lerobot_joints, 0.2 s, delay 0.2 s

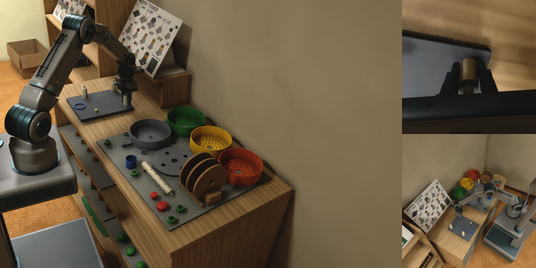R joints -41 47 -4 86 5 47 14, 518 365 46, 0 1 -100, 36 -93 -1, 27. Torso joints 447. Camera 21 -1099 942, 45 69 -57, 87 -48 11
{"j1.pos": -41.1, "j2.pos": 46.7, "j3.pos": -4.2, "j4.pos": 86.4, "j5.pos": 4.8, "j6.pos": 46.6, "j7.pos": 13.9, "grip.pos": 24, "t1.pos": 446.7}

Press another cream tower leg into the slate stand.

{"j1.pos": -41.1, "j2.pos": 47.6, "j3.pos": -4.1, "j4.pos": 86.3, "j5.pos": 4.8, "j6.pos": 45.8, "j7.pos": 14.0, "grip.pos": 14, "t1.pos": 446.7}
